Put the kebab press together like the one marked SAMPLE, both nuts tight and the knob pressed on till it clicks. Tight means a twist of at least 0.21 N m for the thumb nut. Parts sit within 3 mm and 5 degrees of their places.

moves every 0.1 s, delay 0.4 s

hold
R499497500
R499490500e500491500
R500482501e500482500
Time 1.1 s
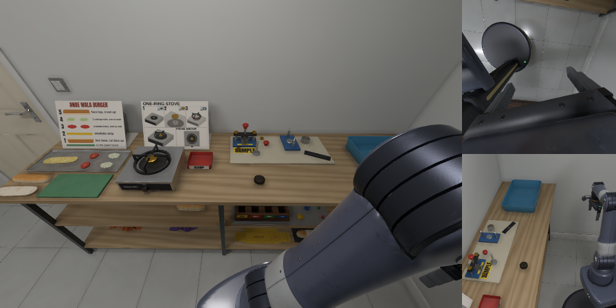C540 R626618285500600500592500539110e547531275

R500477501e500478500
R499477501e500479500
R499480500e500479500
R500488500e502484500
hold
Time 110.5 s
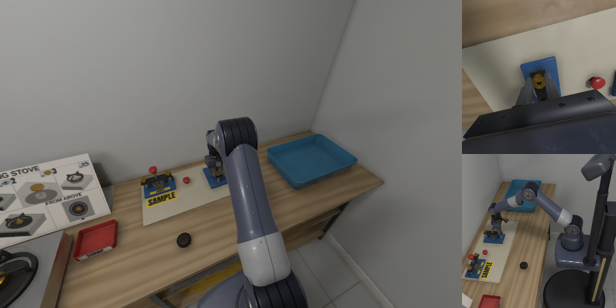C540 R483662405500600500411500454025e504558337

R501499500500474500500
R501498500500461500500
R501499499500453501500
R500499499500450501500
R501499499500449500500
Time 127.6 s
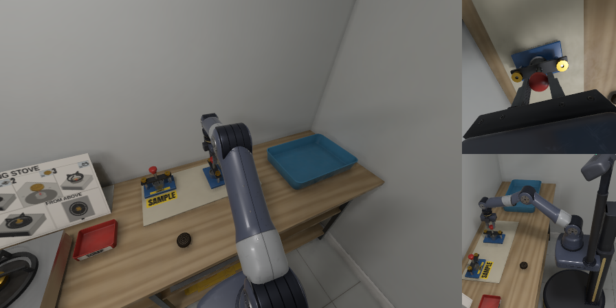C540 R477650418500600500544500410036e502564341

R500502499
R500504499
hold
hold
R501500500500500500511
hold
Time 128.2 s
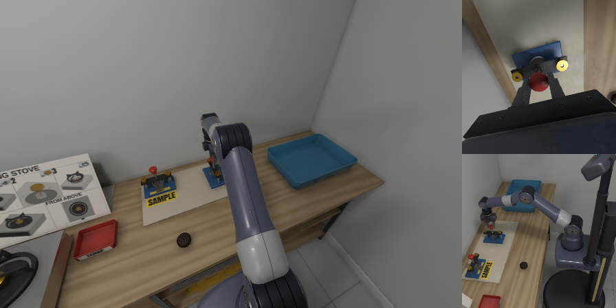C540 R477650418500600500544500410036e502564341

R501500499
hold
hold
hold
R500489499500500500540
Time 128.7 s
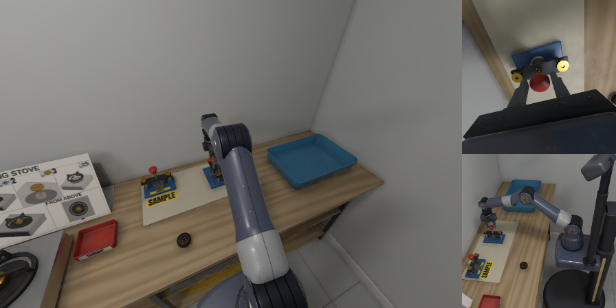C540 R477651418500600500544500410047e502565341

R501478498500500500540
R504468491500500500540
R507464481500500500540
R510468470500500500540
R512478464500500500533
R510488469
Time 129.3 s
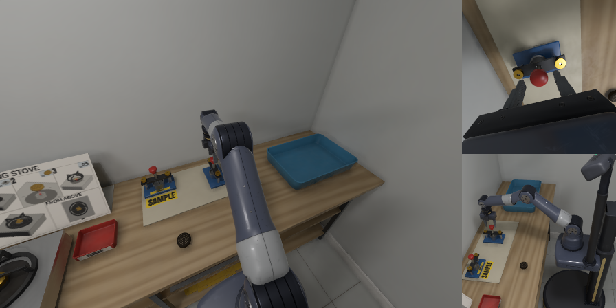C540 R477645417500600500544500410064e502563340

R506493480499500500500
R503497490
hold
hold
hold
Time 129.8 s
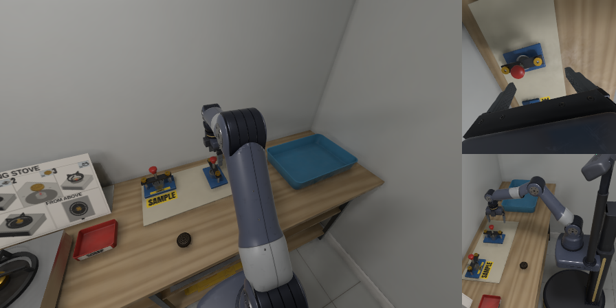C540 R482632403500600501544501410109e507547327

hold
hold
hold
hold
hold
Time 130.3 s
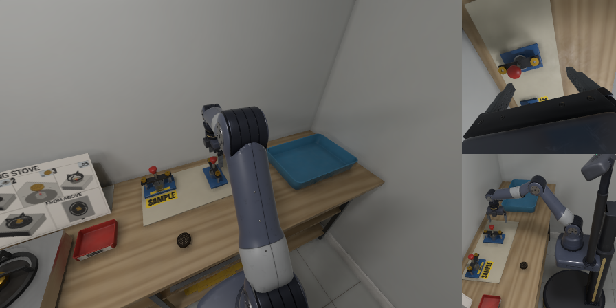C540 R482632401500600500544500410110e507545325

hold
hold
hold
hold
hold
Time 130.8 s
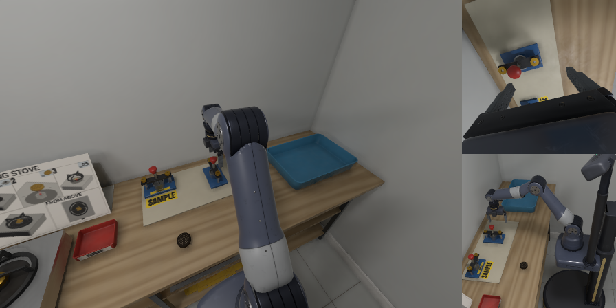C540 R482632401500600500544500410110e507545325

done
